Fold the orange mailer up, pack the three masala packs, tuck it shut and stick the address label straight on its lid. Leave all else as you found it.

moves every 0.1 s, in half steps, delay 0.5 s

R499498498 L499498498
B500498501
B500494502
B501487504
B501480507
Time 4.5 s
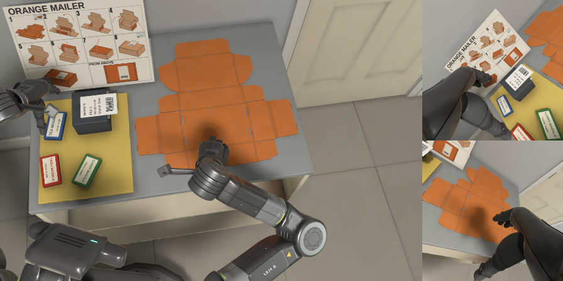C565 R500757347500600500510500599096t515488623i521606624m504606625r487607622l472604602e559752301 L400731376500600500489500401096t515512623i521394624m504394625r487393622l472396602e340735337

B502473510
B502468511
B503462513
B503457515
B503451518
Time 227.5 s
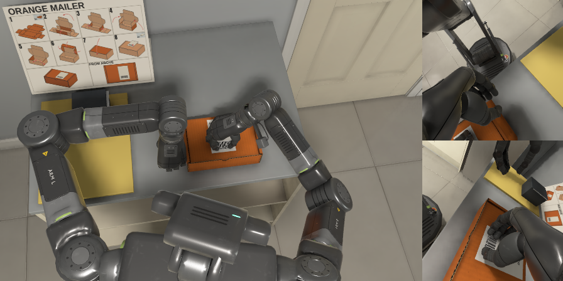C565 R515786376501600494400500491028t519524625i521568625m504567625r488569622l473571609e582759325 L471768362490588546500454589020t515471624i521435625m504435625r487435622l473433609e405718351

R622470497494528500500l499503499e569472456 L480484497m500499500
R619470496496526499500 L478484497
R619470496496526499500 L477482495
R594476496496522501500 L483486495
R552486498 L490492497
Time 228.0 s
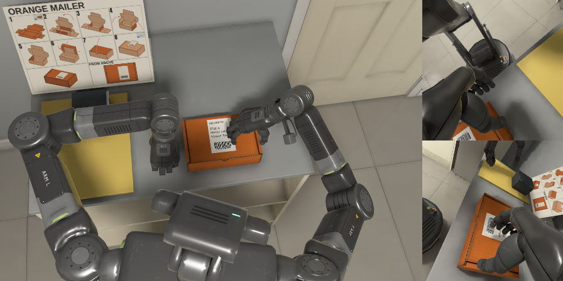C565 R535775375499600491400499507069t515505624i521588625m504591625r487588622l473588609e595755319 L467765362490588546500454589061t515491624i521415625m504415625r487415622l473412609e401717349

hold
hold
hold
hold
R499498496
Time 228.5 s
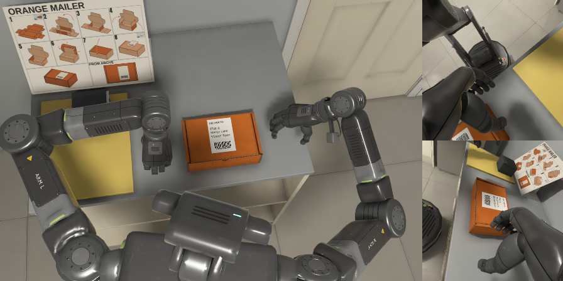C565 R563768375496599487404499529068t515505624i521588625m504589625r487588622l473588610e610749309 L462761361490588546500454589062t515492624i521414626m504415625r487414622l473412609e397715347

L499498496
hold
hold
hold
R499498496
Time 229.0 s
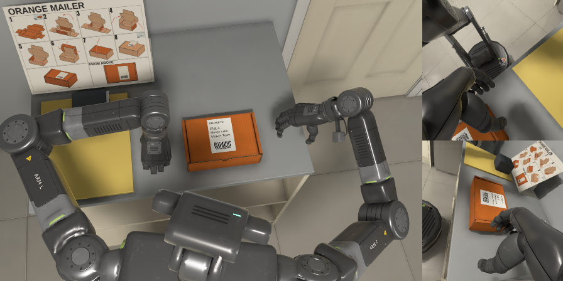C565 R565768375495599487405499531068t515505624i521588625m504589625r487588622l473588610e610748308 L462761361489588546500454589062t515492624i521414626m504415625r487414622l473412609e397715346

hold
hold
hold
hold
hold
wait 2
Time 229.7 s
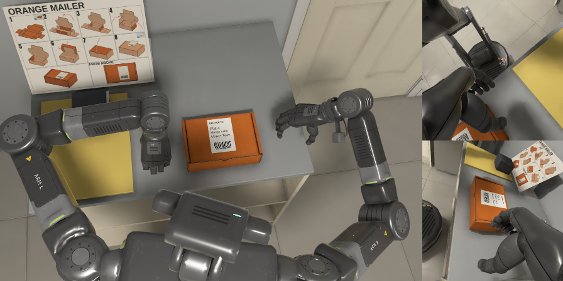C565 R565768374495599487405500531068t515505624i521588625m504589625r487588622l473588610e611748308 L462761361489588546500454589062t515492624i521414626m504415625r487414622l473412609e396715346

hold
hold
hold
hold
hold
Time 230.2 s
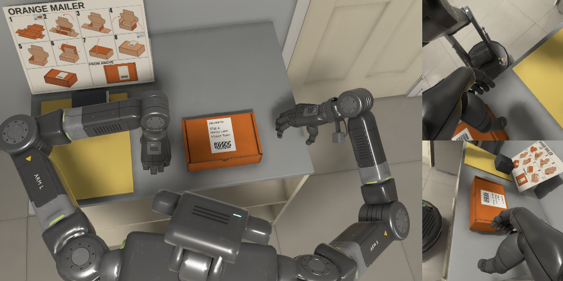C565 R565768374495599487405500531068t515505624i521588625m504589625r487588622l473588610e611748308 L462761361489588546500454589062t515492624i521414626m504415625r487414622l473412609e396715346

hold
hold
hold
hold
hold
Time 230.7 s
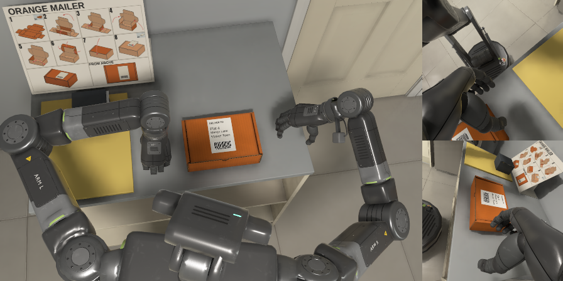C565 R565768374495599487405500531068t515505624i521588625m504589625r487588622l473588610e611748308 L462761361489588546500454589062t515492624i521414626m504415625r487414622l473412609e396715346

done
